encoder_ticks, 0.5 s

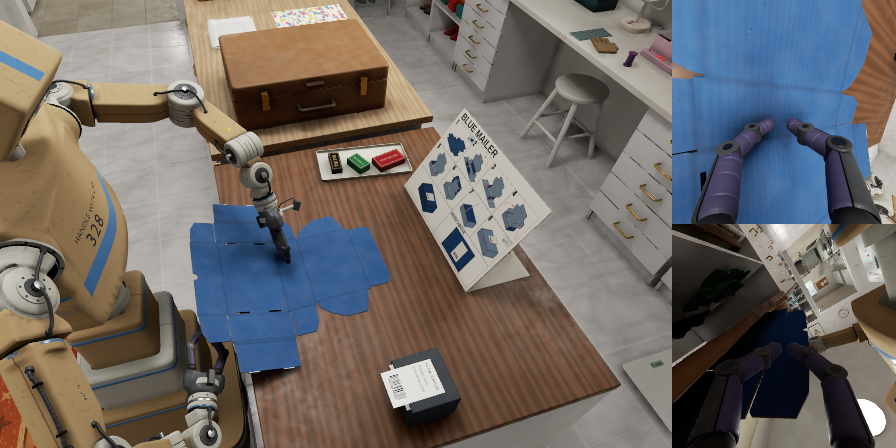R joints 36 63 -106 89 30 57 -6, 259 -207 893, 16 99 0, -79 13 59, 5, tips 0 -11 145, 0 10 147. L joints 82 6 -102 66 -42 5 -107, 484 -30 889, 15 -53 -84, 16 -82 55, 13, tips 0 11 146, 0 -19 149. Torso joints 536. Base. Camera 395 -787 1865, 19 64 -75, 96 -28 1
2454,2763,845,3064,2391,2698,1978,5,0,-11,145,0,10,147,2982,2119,888,2800,1569,2105,831,13,0,11,146,0,-19,149,536,0,0,2048

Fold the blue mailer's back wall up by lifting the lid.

2469,2930,894,3128,2284,2700,2203,5,0,-11,146,0,10,147,2922,2236,1040,3032,1496,1930,1255,6,0,12,146,0,-11,147,537,0,0,2048
